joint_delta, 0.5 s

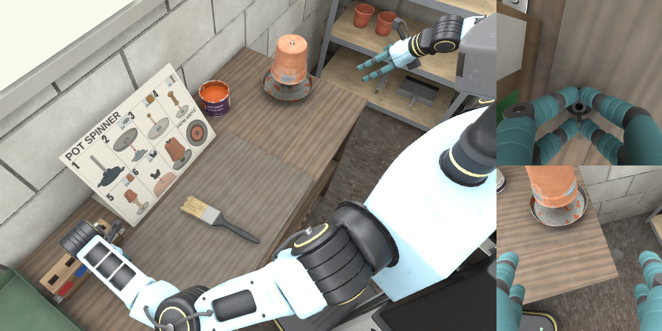R joints 36 113 -46 135 74 -38 128, 440 -369 264, 61 6 -79, 9 -100 0, 112, tips 19 -66 132, 19 66 132, -19 66 131, -19 -66 131. L joints 23 54 -13 59 -125 84 -162, 443 568 38, 1 1 -100, -81 -58 -1, 0, tips 19 7 130, 19 -8 130, -19 -7 130, -19 7 130. Torso joints 800. Base. Camera 36 410 935, 43 -31 -85, -59 -81 -1

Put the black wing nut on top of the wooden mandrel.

R500500500500500500500499t500500500i500500500m500499500r500501500 L456565537613551562551500t500479487i500533477m500532478r500468478 B500500500
